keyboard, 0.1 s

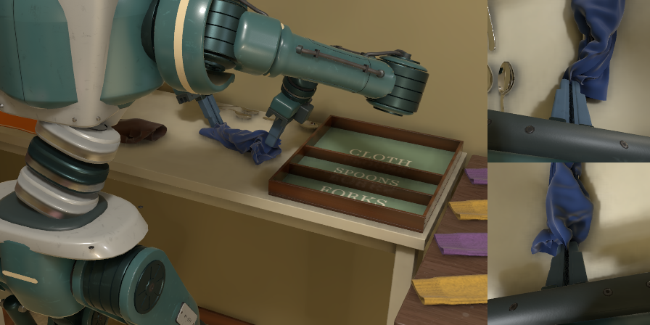R 68 679 1402, -34 92 16, 46 1 89, 4. L -56 700 1531, 41 88 -22, -69 14 -71, 2. Base. Camera 719, 0 46 89, 100 -1 0

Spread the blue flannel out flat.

R> d1 r6 w4 i1 q1
